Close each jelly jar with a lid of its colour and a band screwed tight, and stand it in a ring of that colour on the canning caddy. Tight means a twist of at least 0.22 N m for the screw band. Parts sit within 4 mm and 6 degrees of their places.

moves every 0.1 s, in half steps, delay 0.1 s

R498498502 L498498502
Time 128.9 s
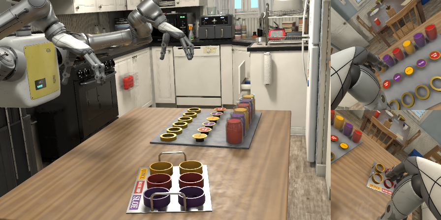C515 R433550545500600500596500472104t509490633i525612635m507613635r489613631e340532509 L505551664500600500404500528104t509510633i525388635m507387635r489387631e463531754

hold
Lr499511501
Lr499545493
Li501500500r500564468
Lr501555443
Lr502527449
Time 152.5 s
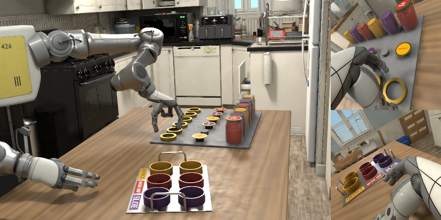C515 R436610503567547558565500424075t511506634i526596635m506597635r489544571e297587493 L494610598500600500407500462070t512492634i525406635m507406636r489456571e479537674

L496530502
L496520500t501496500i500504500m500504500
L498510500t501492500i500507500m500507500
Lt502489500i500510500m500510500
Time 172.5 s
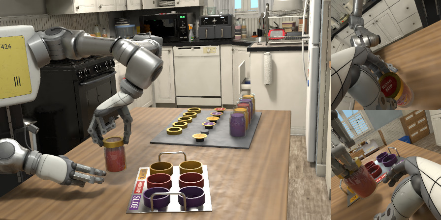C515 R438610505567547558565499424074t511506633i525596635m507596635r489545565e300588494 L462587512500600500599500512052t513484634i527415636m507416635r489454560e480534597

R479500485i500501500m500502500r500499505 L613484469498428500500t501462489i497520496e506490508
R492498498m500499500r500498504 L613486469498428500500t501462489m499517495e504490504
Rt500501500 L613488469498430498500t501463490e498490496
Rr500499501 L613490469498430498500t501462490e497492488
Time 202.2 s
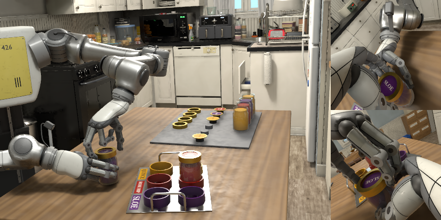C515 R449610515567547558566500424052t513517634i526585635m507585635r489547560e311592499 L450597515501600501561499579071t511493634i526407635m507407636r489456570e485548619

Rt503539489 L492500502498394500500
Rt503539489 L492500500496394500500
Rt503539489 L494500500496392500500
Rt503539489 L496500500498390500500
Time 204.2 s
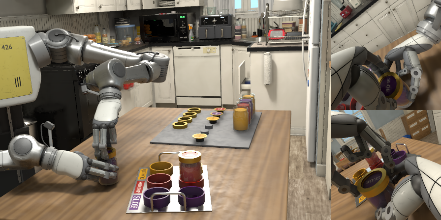C515 R449610515567547558565500424052t513517634i526585635m507585635r489547560e311592499 L450598515501600501526499597054t513484634i526414635m507415636r489455563e484550622

Rt504541488 L498498500500606502500t500491499
Rt504541488 L496498500498608502500t500487499i500506500m500506499r500499499
Rt504541488 L494496500498612502500t501480497i499510499m500509498
Rt504541488 L492496500500612502500t501475496i499512499m500511498
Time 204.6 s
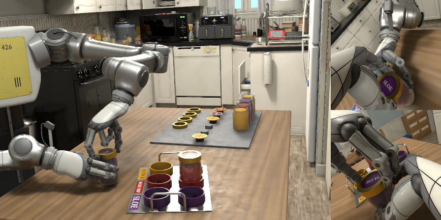C515 R449610515567547558565500424052t513517634i526585635m506585635r489547560e311592499 L450598515501600499588499548054t513484634i526414635m507415635r489454561e483545611

Rt504541488 L492498500502606502500t501485498i499507499m500507498
Rt504541488 L492498500502588500500t500498500i500501500m500501500
Rt504541488 L492496502502564500500t500501500i500499500m500499500
Rt503541488 L494496504502534500500t500501500i500499500m500499500
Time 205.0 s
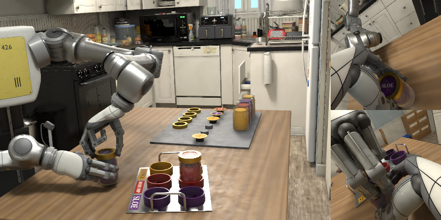C515 R449610514567547558565500424052t513517634i526585635m506585635r489547560e311592499 L449598515500600499599500486056t513486634i526414635m507414636r489454561e477546594

Rt503541488 L496498504500500500500t500501500i500498500m500498500
Rt503541488 L496498502500466500500i500498500m500498500
Rt503541488 L498498502500436500500t499503500i500495500m500495500
Rt503541488 L500498504500410500500t499506500i500494500m500493500r500502504e531498577
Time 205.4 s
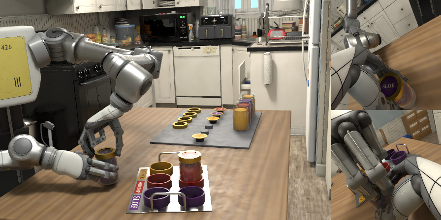C515 R449610515567547558566500424052t513517634i526585635m507585635r489547560e311592499 L449598515500600500600500507061t512488634i526411635m507412636r489454561e479547599

Rt503541488 L500498504500396500500r500502507
Rt503540488m500480495 L498498502500390500500t500503500r500503507
Rt503540488 L498498502498390500500t500499500r500501506
Rt503540488 L494498502496392502500e505532562
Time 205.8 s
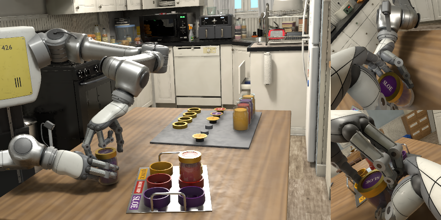C515 R449610515567547558566500424052t513517634i526585635m507585635r489547560e311592499 L450598515501600502565498576071t511493634i526407635m507406636r489457569e485544617

Rt503540488 L492498502496394502500t500499500e494562542
Rt503540488i497479496 L494498502496392500500r500500501e485570511
Rt503540488 L496498500498390498500
Rt503540488 L496498500498388500500r500500501
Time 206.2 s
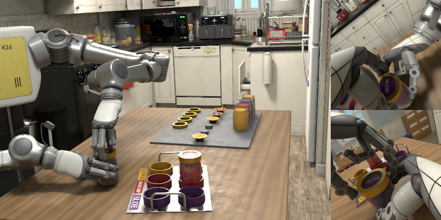C515 R449610515567547558566500424052t513517634i525585635m507585635r489547560e311592499 L449598515499600501490499600070t512492634i526407635m507406636r489457571e483557621

Rt503540488 L496498498498394498500t500498500i499503500m500503500
Rt503541488 L496498500500410498500t501495500i499505500m500506500
Rt503541488 L498496500500434498500t501492500m500505500
Rt503541488 L498498502500464498500t501496500i500505500m500505500
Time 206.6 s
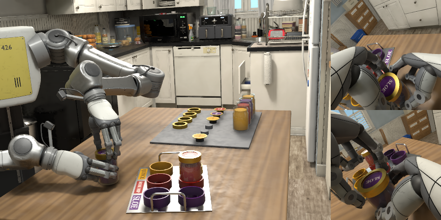C515 R449610515567547558566500424052t513517634i525585635m507585635r489547560e311592499 L449598515499600499431500573061t512488634i525411635m507411636r489457571e476567609

Rt503541488 Lt501496500i500505500m500505500
Rt503540488 Lt500499500i500501500m500502500
Rt503540488 Lt501482498i500507499m500508498r500500498
Rt503540488 L496498500500508498500t503466493i499515498m499515496r500500497
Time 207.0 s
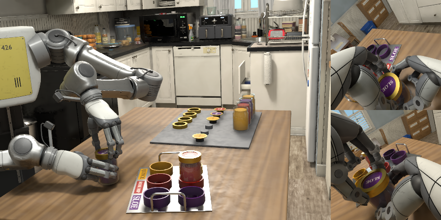C515 R449610515567547558566500424052t513517634i525585635m507585635r489547560e311592499 L449598515499600499428500569056t513485634i525414635m507413636r489457571e476568608

Rt503541488 L496498500500532498500t504458488i498520497m499521494r500500497
Rt503541488 L498498502500560500500t504459488r500500497
Rt503541488 L500498504500586500500t504458486i498523495m500524493r500500497
Rt503540488 L500498504500602500500t504458487r500500497e533442564
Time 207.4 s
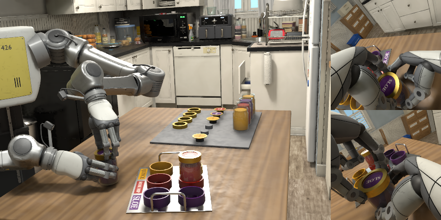C515 R449610515567547558565500424052t513517634i525585635m507586635r489547560e311592499 L449598515500600501471499596053t513483634i526415635m506414635r489457567e480563617

Rt503540488 L500498502500610500500t504458487r500499497
Rt503540488 L498498502498610502500t504458486m500523493r500499497
Rt503540488 L500498500498606502500t504457486r500499497
Rt503541488 L500498500498604502500t504457487r500499497
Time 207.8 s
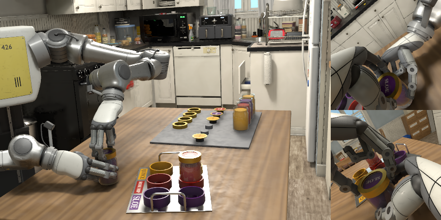C515 R449610515567547558565500424052t513517634i525585635m507585635r489547560e311592499 L450598515501600501540499592053t513483634i526415635m506414635r489456563e485548622

Rt503540488 L498496500500606502500t504457487i497522496e493484442
Rt503540488 L496496500500608502500t504457487r500499498
Rt503540488 L496496500500610502500t504457487r500499499
Rt503541488 L496496500500606502500t504457487
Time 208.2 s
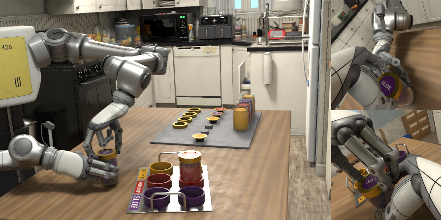C515 R449610515567547558565500424052t513517634i525585635m507585635r489547560e311592499 L450598515501600500593499536053t513483634i526415635m506414635r489454561e482546608

Rt503541488 L494496500500592502500t504458487
Rt502541488 L494496500500570500500t504458487m500522494
Rt502540488 L494496502502538500500t503458487
Rt502541488i499479496 L494496502502514500500t503457486m501522493
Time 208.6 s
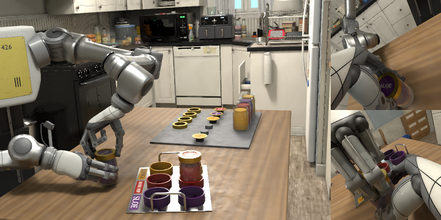C515 R449610514568547557564500424052t513516634i524584635m506585635r489547560e310593499 L450598515500600499599500487053t513483634i524415635m506414636r489454561e478547595

Rt502541488m500481495 Lt503457487
Rt502541488 Lt503457487
Rt501530493i499486498m500487497 Lt503457486
Rt500509499i500496500m500496500 Lt503457486
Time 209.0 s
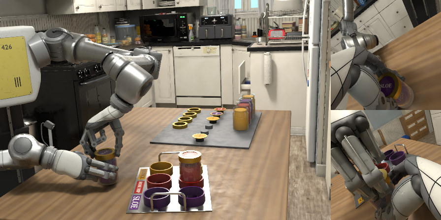C515 R449610514568547557564500423052t513516634i525584635m506585635r489547560e310593500 L450598515500600500599500487053t513483634i525415635m506414636r489454561e477547595

R498498502500494500500t500499500i500501500m501500500 Lt503457486
Rm501501500 Lt503457486
R494498498i500501500 L498492502t503457487
R479498487t500500499i500501500m500501500 L498472502500500500500t503458487
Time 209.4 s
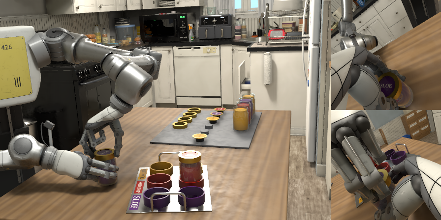C515 R449610514567547558566500424057t513514634i525586635m507587635r489547560e311592499 L449598515500600500599500486053t513483634i526415635m507414636r489454561e477547594

R463498474500500500500t500498499i500504500m499503500 L504452498500490500500t502458487e506470502
R452498464t499493499i500507500m499506500r500498504 L523446485500464498500t502459488i498521496
R450498462t499492500i500512499m500509500r500497507 L548450466500436498500t502460488i498520496m499521494
R456498464t499492500i500511499m501510500r500497507 L576460449500414500500t502460488
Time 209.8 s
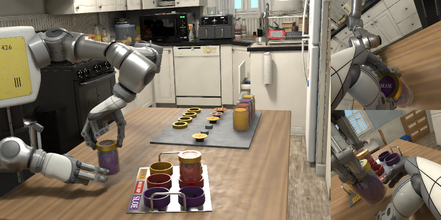C515 R440610507567547558565500424069t512508633i525593635m506593635r489545564e302590495 L455589511500600500599500511053t513483634i526416635m507414636r489454561e480541597

R465498470t499496500i500505500m501506500r500499506 L595468438498402500500t502461489i497519496
R481498485i501500500m500502500r500500504 L603474432498398500500t502461489m500520494e505484512
R492498498i501497500m500499500r500500503 L601476430498396500500t502462489e502482502
Rt500501500i500498500m500498500r500500502 L601476432498396498500t502462489e498482494
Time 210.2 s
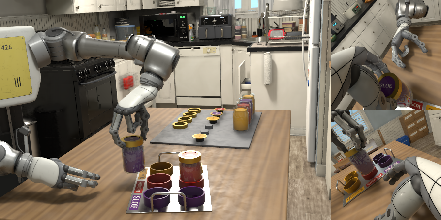C515 R436610503567547558566500424077t511504633i526598635m507598635r489544570e297587493 L477583497499600501565500576053t513483634i526416635m507414636r489454561e481537600

L603478432498396498500t502461489e493484482
L601482430496396496500t502461489e488480463
L597488432498400496500t502461489m499521494
L579498443498412496500t502461489
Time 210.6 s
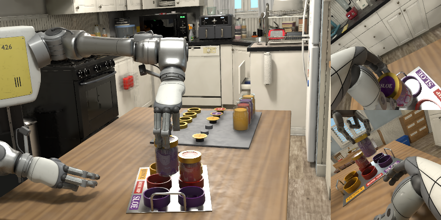C515 R436610503567547558566500424076t511505633i525597635m507597635r489544571e297587492 L499581483498600501495499600053t513483634i526416635m507414636r489454561e478533593

L556512460496426496500t502461489
L527526479496444496500t502461489
L506532494498462496500t502461489
L496524502500480496500t502461489
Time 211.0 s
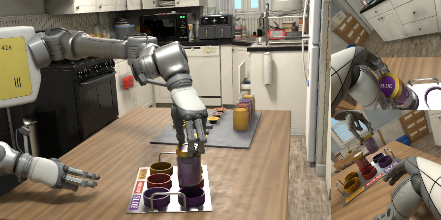C515 R436610503567547558566500424076t511505633i525597635m507597635r489544571e297587492 L507586477499600500453500588053t513483634i526416635m507414636r489454561e475536587

L496512504t502461489
Lt502461489
Lt502461489
Lt502461489
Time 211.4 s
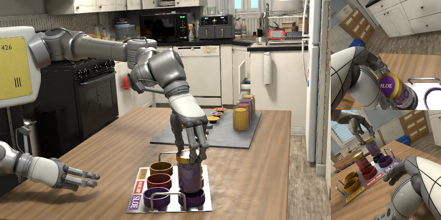C515 R436610503567547558566500424076t511505633i525597635m507597635r489544571e297587492 L507588477500600500451500587053t513483634i526416635m507414636r489454561e475537587

Lt502461489
Lt502461489
Lt502461489
Lt502461489
Lt502461489
Lt502461489
Lt502461489
Lt502461489
Lt502461489
L500502504t502461489
L502514506498500502500t502461489
L502522506t502461489
L500524504t502461489
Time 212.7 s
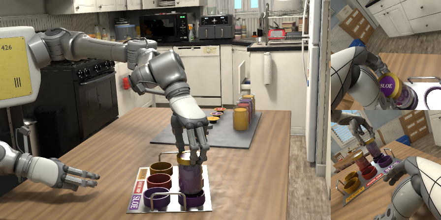C515 R436610503567547558566500424076t511505633i525597635m507597635r489544571e297587492 L508591477499600499451500587053t513483634i526416635m507414636r489454561e475539587

L498522502t502461489
L496520502t501463490m500520494
L496516502t500481497i499509499m500510498
L496508502t500501500i500499500m500500501
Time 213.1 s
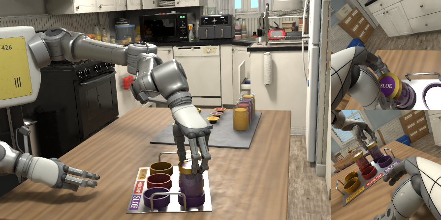C515 R436610503567547558566500424076t511505633i525597635m507597635r489544571e297587492 L508597477499600499451500587053t513484634i526416635m507414636r489454561e474542587

Lm500499500
Li500499500
Lt500499500i500499500m500499499
Lt500501500i500499500m500499500
Lt499504500i500495500m500495500r500500501
Lt499508499i500492500m500492500r500502505
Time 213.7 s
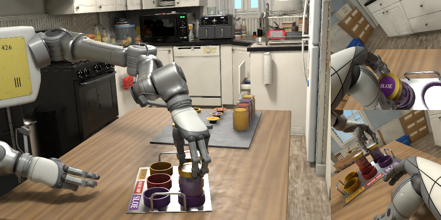C515 R436610503567547558566500424076t511505633i525597635m507597635r489544571e297587492 L508597477499600499451500587060t512487634i526412635m507411636r489454561e474542587

Li500492500r500501506
Lt499503500i500496500r500501506
L496484502m500500499r500501506
L496460502500498500500t500498501r500501505
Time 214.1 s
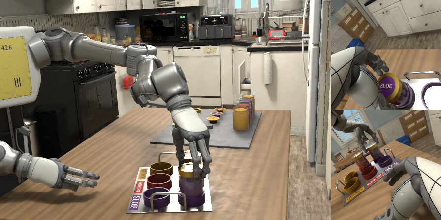C515 R436610503567547558566500424076t511505633i525597635m507597635r489544571e297587492 L508596477499600499451500587073t511493634i526405636m507404635r489456568e474542587

L499452518500488500500t501496500i500504500m500504500e508474508
L502460544500476498500t500495500i499502500m500502500
L509476576500464500500t501482499i499509500m500509500r500500498
L511490605500454500500t500499500i500502500m500502500r500501500
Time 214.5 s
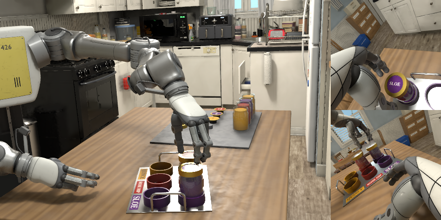C515 R436610503567547558566500425076t511505633i525597635m507597635r489544571e297587493 L509589486500600499437501578062t512487634i525409636m507408635r489456571e479538596

L515496617500450500500t500492500i500505500m500505500r500500499
L515500621502450500500t499508500i500498500m500498500r500500501
L513502621502448502500i500498500e519494575
L513504621502448502500r500500501e515492573
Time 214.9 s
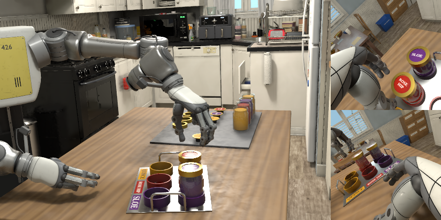C515 R436610503567547558566500425076t511505633i525597635m507597635r489544571e297587493 L512588511501600498413502549060t513486634i525411636m507410635r489457571e485537615

L515504621502448500500e511492571
L515506621502450500500e509490562
L515504621502450500500
L513506621504448500500
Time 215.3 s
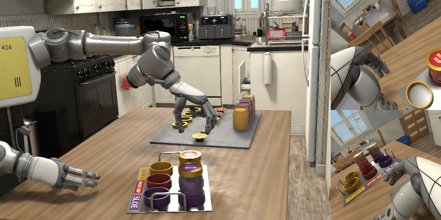C515 R436610503567547558566500424076t511505633i525597635m507597635r489544571e297588492 L515590537502600498401502513063t512489634i525410636m507409635r489457571e487535632

L513506621504448502500
L513508619502448502500
L515510621502448500500
L513514621504448500500
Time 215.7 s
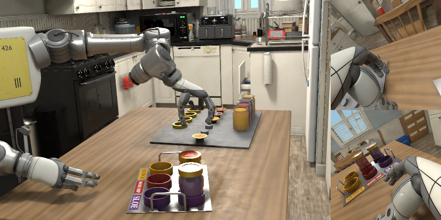C515 R436610503567547558566500425076t511505633i525597635m507597635r489544571e297587492 L519592563502600499403502474064t512489634i525410636m507409635r489457571e487532647

L513520617504450502500e494484548
L513524611502450502500e492482546
L508530586502458500500
L504534554504472500500
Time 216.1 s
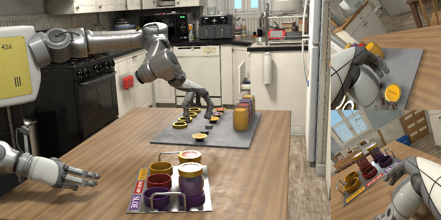C515 R436610503567547558566500425076t511505633i525597635m507597635r489544571e297587492 L521597585502600500418502443064t512489634i525410636m507409635r489457571e485529657

L501526524502484500500
L498516506
L498506502
L498500502502500500500
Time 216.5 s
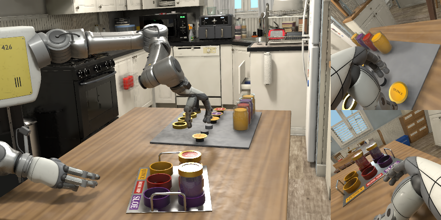C515 R436610503567547558566500424076t511505633i525597635m507597635r489544571e297587492 L522602588502600501422502437064t512489634i525410636m507409635r489457571e485530657

hold
hold
hold
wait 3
L498520498
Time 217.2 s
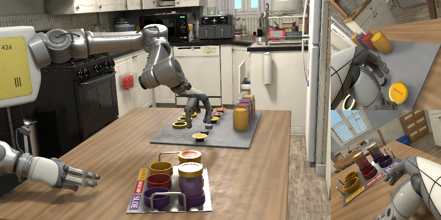C515 R436610503567547558566500424076t511505633i525597635m507597635r489544571e297587492 L522602589502600502422502437064t512489634i525410636m507409635r489457571e485531657

L500544496
L500550498
L498542500t500497500i500501500m500502500
L496524500t501494500i500505500m500505500
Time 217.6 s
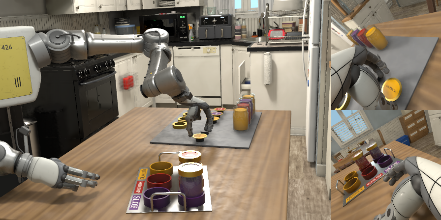C515 R436610503567547558566500424076t511505633i525597635m507597635r489544571e297587492 L522612588501600502422502437062t512488634i525410636m507410635r489457571e485536655

L496508502
Lt501495500i500505500m500505500
Lt501496500i500505500m500505500
Li500505500
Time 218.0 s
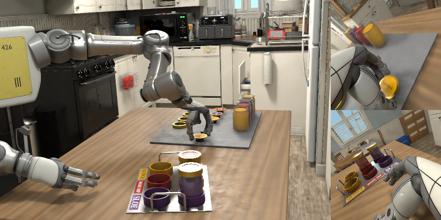C515 R436610503567547558566500424076t511505633i525597635m507597635r489544571e297587492 L522613588502600502422502437051t513482634i525416636m507416635r489457571e485537655

Li500502500m500501500r500500499
L498494500t500497500r500500497
L498474502t500495500i500501500m500501500
L504450504500502500500m500502500r500500497
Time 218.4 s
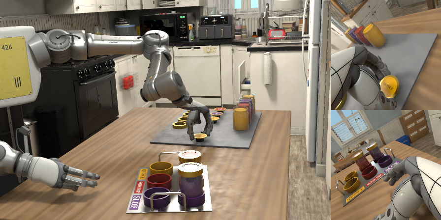C515 R436610503567547558566500424076t511505633i525597635m507597635r489544571e297587492 L522611588502600501422502437050t513482634i526417636m507416635r489457569e485536656

L529432521500508500500r500499498
L554426538500516500500
L576430551500518500500e488440540
L584442558500518500500
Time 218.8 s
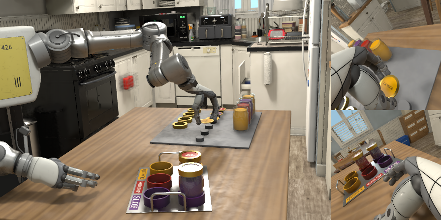C515 R436610503567547558566500425076t511505633i525597635m507597635r489544571e297587493 L533597595501600502417502445049t513481634i526417636m507416636r489456567e483525663

L589448560498520500500
L589454560500520498500
L591456560500518498500
L586464558498518498500
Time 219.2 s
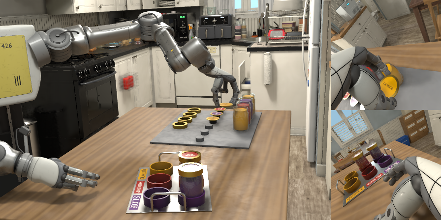C515 R436610503567547558566500424076t511505633i525597635m507597635r489544571e297587493 L553587608501600501410501457049t513481634i526417636m507416636r489456567e480517670

L564484545498514498500
L539500528500508498500
L517508513500504498500
L502506504
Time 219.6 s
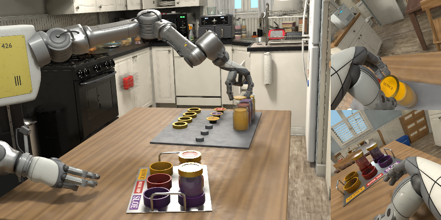C515 R436610503567547558566500424076t511505633i525597635m507597635r489544571e297587493 L564586615501600501407501464049t513481634i526417636m507416636r489456567e479516671

L496502500
L496500500500500498500
hold
hold
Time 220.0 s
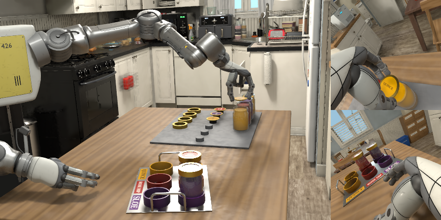C515 R436610503567547558566500424076t511505633i525597635m507597635r489544571e297587493 L564587615502600501407502464049t513481634i526417636m507416636r489456567e479517671

L496516500
L498534500
L498536500
L498526502t500497500
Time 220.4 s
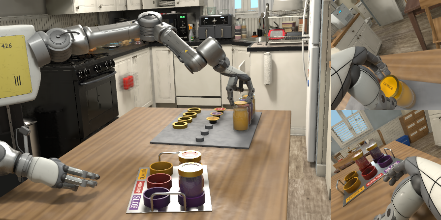C515 R436610503567547558566500424076t511505633i525597635m507597635r489544571e297587493 L564593614502600501407502464049t513481634i526417636m507416636r489456567e480519671

L496514502t500499500i500501500m500501500
L496504502t500501500i500499500m500499500
hold
Lt500501500i500498500m500498500
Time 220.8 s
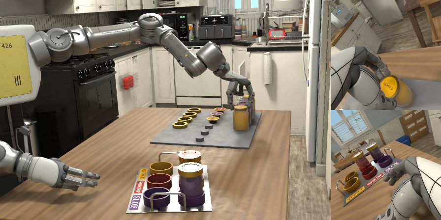C515 R436610503567547558566500425076t511505633i525597635m507597635r489544571e297587493 L564595615502600501407502464051t513482634i526416636m507415636r489456567e480520671

L498498500t500501500
Lt500503500i500497500m500497500
Lt499506500i500495500m500495500r500500501
Lt499505500m500496500r500501503
